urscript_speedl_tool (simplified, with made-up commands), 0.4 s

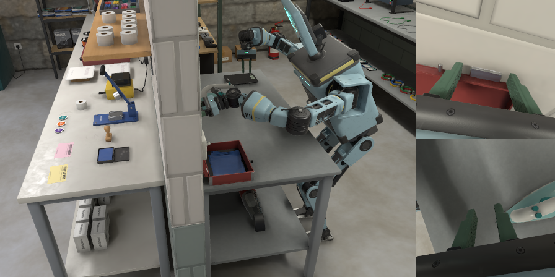R 211 847 2080, 0 87 -50, -100 0 1, 28. L -95 805 1494, -95 26 -16, -17 -2 98, 70. Base. Camera 1074, -1 53 85, 100 2 0

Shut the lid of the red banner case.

right: speedl(in_tool([0.000, 0.000, 0.000, 0.00, 0.00, 0.00]), a=5)
right: rq_move(189)
left: speedl(in_tool([0.001, -0.001, 0.016, 0.00, 0.00, 0.00]), a=5)
left: rq_move(92)
set_base([0.000, 0.000, 0.000])
